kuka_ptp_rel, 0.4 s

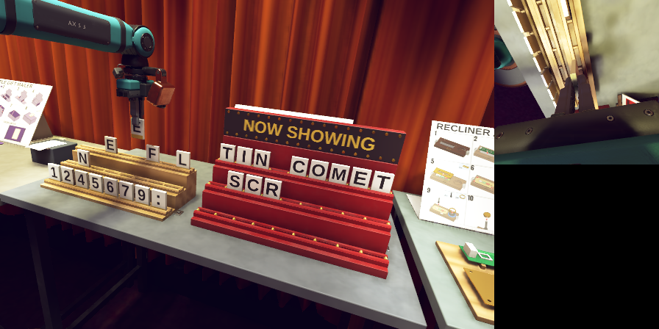R joints 17 -9 102 0 87 85, 541 -147 223, 0 1 -100, 98 -20 0, 7. Camera -261 -570 400, 94 9 -32, 12 -99 9

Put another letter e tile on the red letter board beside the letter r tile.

PTP_REL {A1 10.54, A2 1.43, A3 -2.28, A4 -0.01, A5 0.83, A6 -10.54}
GRIP(0.0)
